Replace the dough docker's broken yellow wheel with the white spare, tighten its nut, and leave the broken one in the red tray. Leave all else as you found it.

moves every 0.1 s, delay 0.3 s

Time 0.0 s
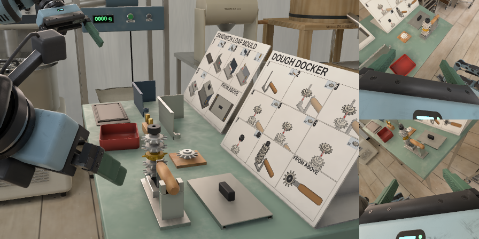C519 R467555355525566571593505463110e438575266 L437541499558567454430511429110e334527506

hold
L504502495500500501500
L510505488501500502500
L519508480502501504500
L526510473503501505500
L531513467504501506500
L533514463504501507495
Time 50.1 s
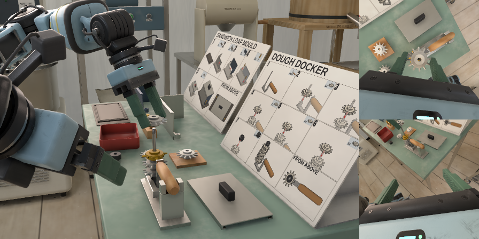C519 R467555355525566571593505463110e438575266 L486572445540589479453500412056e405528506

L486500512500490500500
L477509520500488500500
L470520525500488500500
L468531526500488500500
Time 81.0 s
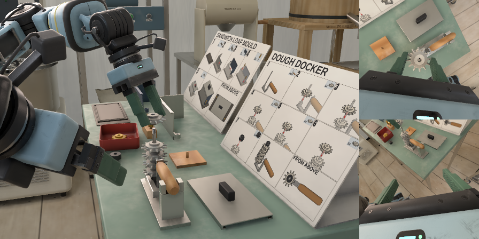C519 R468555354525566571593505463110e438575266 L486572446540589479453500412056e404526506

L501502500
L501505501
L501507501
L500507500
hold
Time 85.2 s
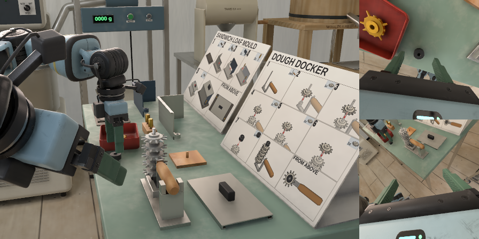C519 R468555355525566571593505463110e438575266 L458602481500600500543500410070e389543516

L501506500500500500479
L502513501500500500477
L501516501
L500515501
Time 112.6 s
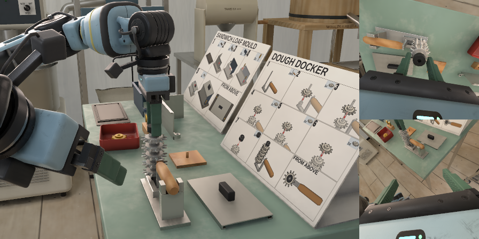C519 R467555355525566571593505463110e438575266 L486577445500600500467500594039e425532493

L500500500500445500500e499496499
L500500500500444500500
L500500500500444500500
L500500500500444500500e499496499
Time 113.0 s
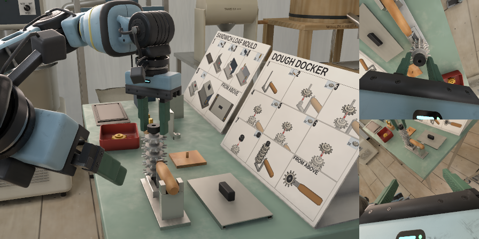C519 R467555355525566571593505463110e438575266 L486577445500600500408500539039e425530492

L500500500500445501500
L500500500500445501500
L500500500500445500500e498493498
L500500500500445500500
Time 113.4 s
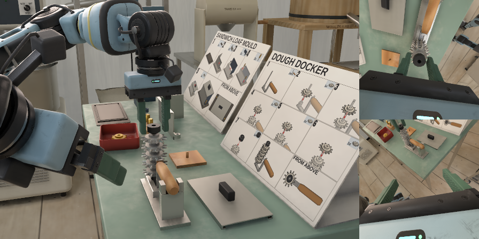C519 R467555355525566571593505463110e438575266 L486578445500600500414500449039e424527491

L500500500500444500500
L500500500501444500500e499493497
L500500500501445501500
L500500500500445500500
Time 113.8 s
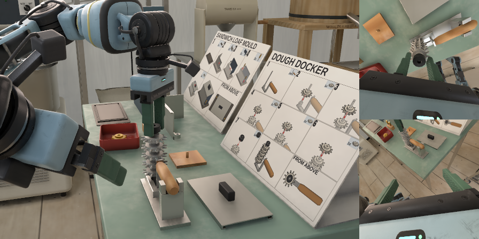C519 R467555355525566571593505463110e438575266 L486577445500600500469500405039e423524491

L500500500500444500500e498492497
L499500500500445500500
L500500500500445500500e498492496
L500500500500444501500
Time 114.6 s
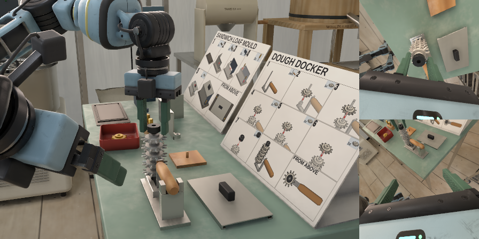C519 R467555355525566571593505463110e438575266 L486578445500600500598500479039e421517488

L500500499500449500500
L500500501500467501500
L500500500
L500500500500498500500
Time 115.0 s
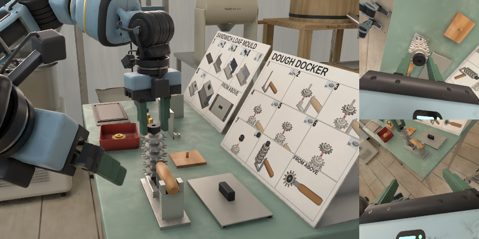C519 R467555355525566571593505463110e438575266 L486577445500600500577500564039e420511484

hold
hold
L500500500500501500461
hold
L500500500500500500500
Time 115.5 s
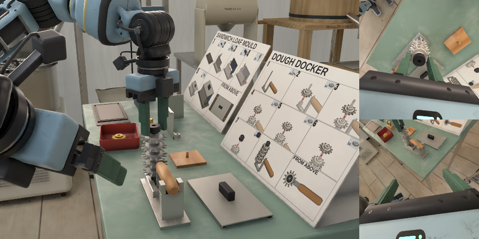C519 R467555355525566571593505463110e438575266 L486577445500600500570500572039e420510483

hold
L500500500500504500500
L500500500500523500500
L500500500499544500500e501511508
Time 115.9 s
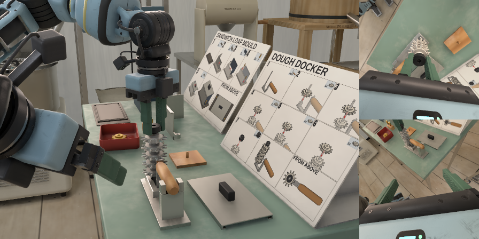C519 R467555355525566571593505463110e438575266 L486577445500600500570500571028e420511483

L500500500499554500500
L500500500500556500500e503513508
L500500500500556499500
L500500500499555499500
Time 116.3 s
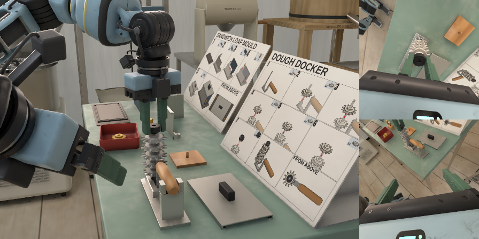C519 R468555355525566571593505463110e438575266 L486577445500600500594500535027e421514486

L500500500499555500500
L500500500499556500500e503511505
L500500500499556500500
L500500500499556500500
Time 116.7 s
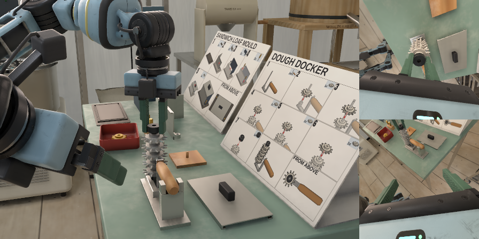C519 R467555355525566571593505463110e438575266 L486577445500600500589500454027e422518488

L500500500499556499500e502509504
L500500500499556499500
L500500500499556500500e502510504
L500500500499556500500
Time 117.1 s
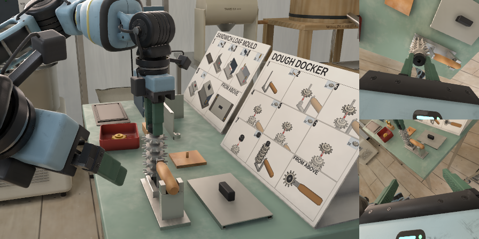C519 R468555355525566571593505463110e438575266 L486577445500600500536501407027e423521489

L500500500499556500500
L500500499499556500500e502509503
L500500499499556500500
L500500500500556500500
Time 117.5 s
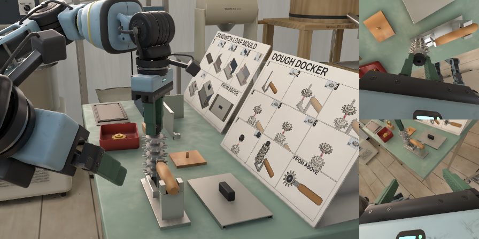C519 R468555355525566571593505463110e438575266 L486578446500600500455500411027e423525491

L499500500500556500500e501508503
L499500500499556500500
L500500500499556500500
L500500500500556500500e502504500
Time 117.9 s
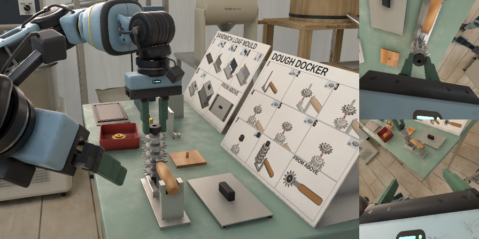C519 R468555355525566571593505463110e438575266 L486578445500600500403500474027e424527491

L500500500500556500500
L500500500500556500500e501507502
L500500500500556500500
L500500500500554500500
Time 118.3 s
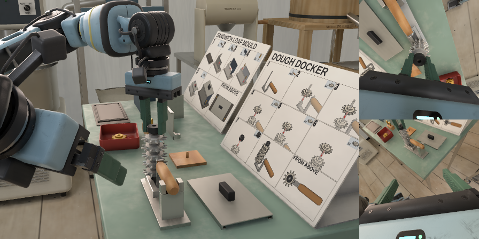C519 R467555355525566571593505463110e438575266 L486578445500600500422500563027e425530492

L500500500500546500500e501505501
L500500500500537500500
L500500500500525500500
L500500500500515500514
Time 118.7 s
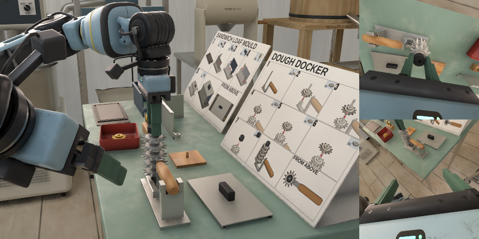C519 R467555355525566571593505463110e438575266 L486578445500600500491500600027e425533493

L500500500500507500512
hold
hold
L500500500500496500500
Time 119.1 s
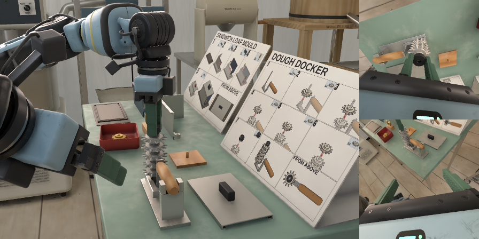C519 R467555355525566571593505463110e438575266 L486578445500600500523500597033e426533493

L500500500500478500500e500500500
L500500500500459500500
L500500500500450500500e499497500
L499500500500448500500
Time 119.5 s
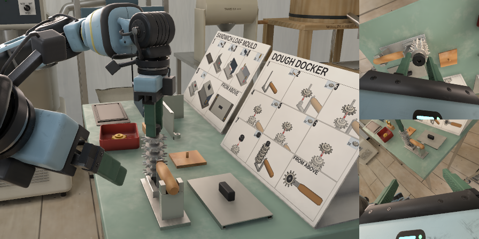C519 R467555355525566571593505463110e438575266 L486578445500600500519500598039e426533493

L499501500500447501500
L500500500500448501500e499496499
L501499500500448500500
L500500500501448500500e499496499
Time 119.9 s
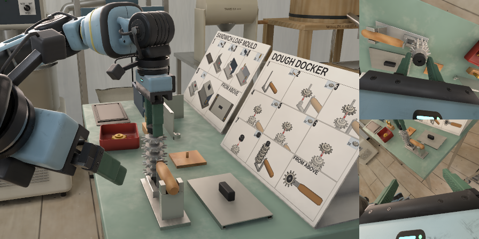C519 R467555355525566571593505463110e438575266 L486578445500600500447500585039e425531492

L500500500501448500500
L500500500500447500500
L500500500500447500500e498497500
L500500500500448500500
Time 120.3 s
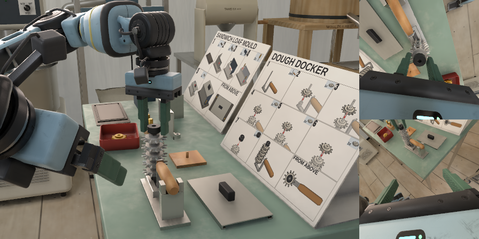C519 R467555355525566571593505463110e438575266 L486578445500600500403500524039e425529492

L500500500500448500500
L500499500500448500500
L500500500500448500500e499495498
L500500500500448500500
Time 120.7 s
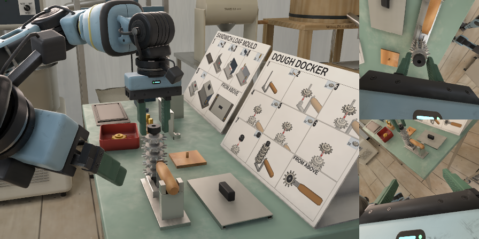C519 R467555355525566571593505463110e438575266 L486578445500600500410500457039e424527491

L500500500500448500500
L500500500500448501500e499494498
L500500500500447501500
L500500500500451500500
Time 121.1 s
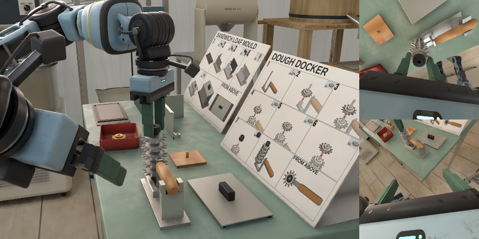C519 R467555355525566571593505463110e438575266 L486578445500600500466500406039e423524491

L500500500501469500500
hold
hold
L500500500
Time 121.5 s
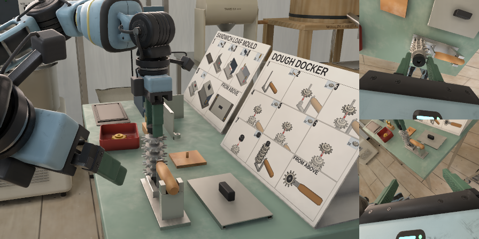C519 R468555355525566571593505463110e438575266 L486578445500600500546500411039e422520489

L500500500500500500461
hold
hold
hold
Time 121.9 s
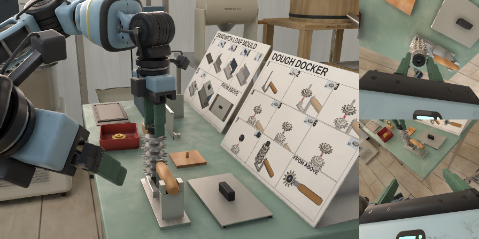C519 R468555355525566571593505463110e438575266 L486578445500600500550500413039e422520489

L500500500500504500500e500504502
L500500500499523500500e501507503
L500500500499544500500
L500500500500553500500
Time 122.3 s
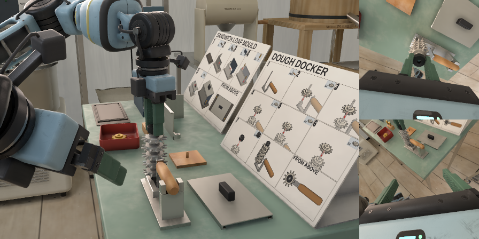C519 R467555355525566571593505463110e438575266 L486578445500600500549500413027e422520489

L500500500500555500500e502509504
L499500500499555500500
L500500500499555500500
L500500500499556500500e501508503
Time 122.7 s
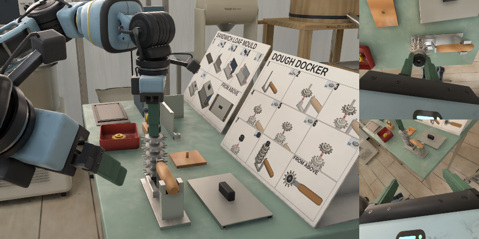C519 R467555355525566571593505463110e438575266 L486578445500600501478501403027e423524490

L500500500499556500500
L500500500499555500500
L500500500499555500500e501508503
L500500500499555500500
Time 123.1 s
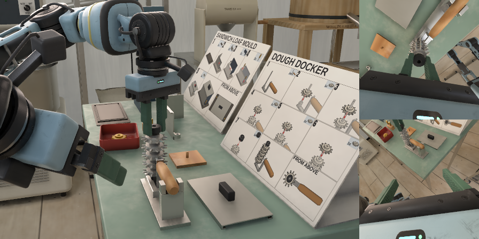C519 R467555355525566571593505463110e438575266 L486578445500600500419500442027e424526491

L500500500500556500500
L499500500500556500500e501507502
L499500500499554500500
L500500500499546500500
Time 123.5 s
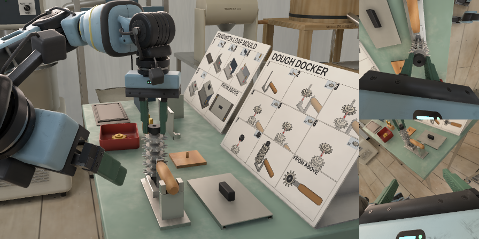C519 R468555355525566571593505463110e438575266 L486578445500600500405500530027e425529492

L500500500500537500500
L500500500500525500500e501504501
L500500500500516500500
L499500500
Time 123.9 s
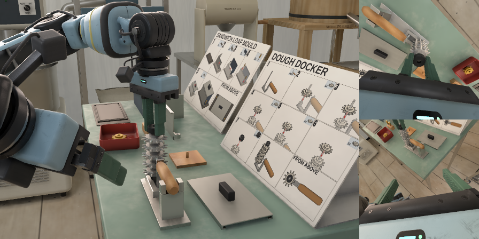C519 R468555355525566571593505463110e438575266 L486578445500600500440500580027e425531492

L499500500500505500500
hold
hold
L499500500500503500523
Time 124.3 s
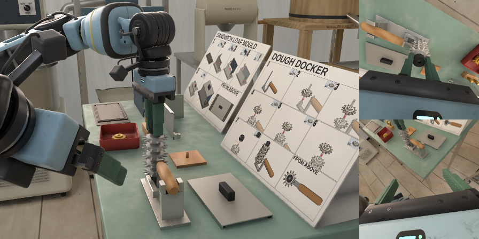C519 R468555355525566571593505463110e438575266 L486578445500600500455500589028e425532492

hold
hold
hold
hold
hold
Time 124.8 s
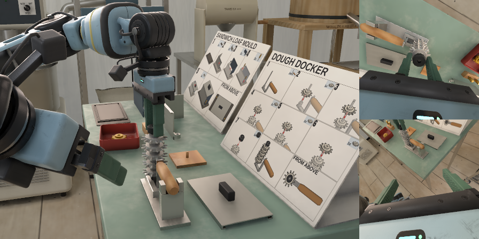C519 R467555355525566571593505463110e438575266 L486578445500600500457500590049e425532493

L500496500
L500489500
L499479500500500498503
L495470499500500496500
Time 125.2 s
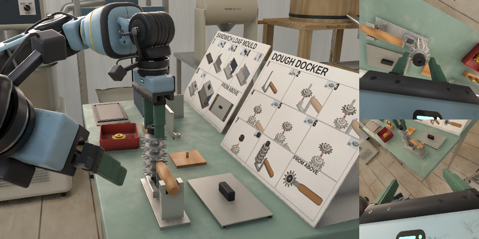C519 R468555355525566571593505463110e438575266 L486577445500600500458500591051e425532492

L489469499501500493513e487490507
L483474499501500488500e481494514
L480481499501500485510e475497519
L478485499501499484500e474499519
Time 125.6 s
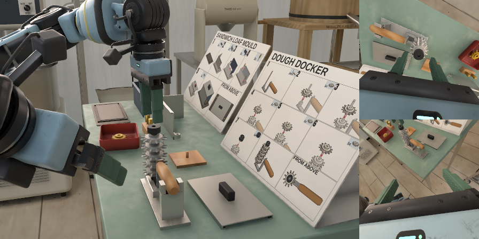C519 R468555355525566571593505463110e438575266 L484566445506600501458502591064e422527493

L478487498502499483511e475502518
L478487497502500483500
L480488498501500486505
L483490499501500489500
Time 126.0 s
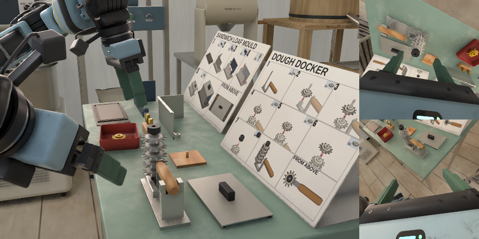C519 R467555355525566571593505463110e438575266 L476560445526596502458510590081e414527500

L489494499501500492500
hold
hold
hold
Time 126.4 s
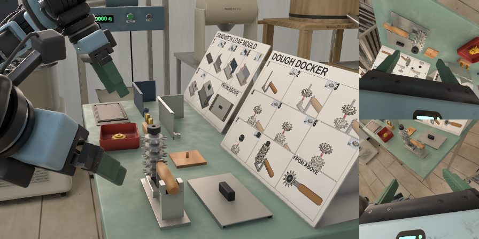C519 R467555355525566571593505463110e438575266 L467555444546589504461516591090e405527505

hold
hold
hold
hold
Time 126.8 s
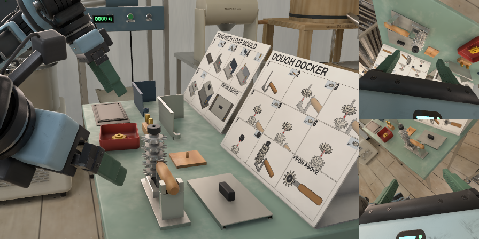C519 R468555355525566571593505463110e438575266 L467555444547588504461516591090e404527506

hold
hold
hold
hold
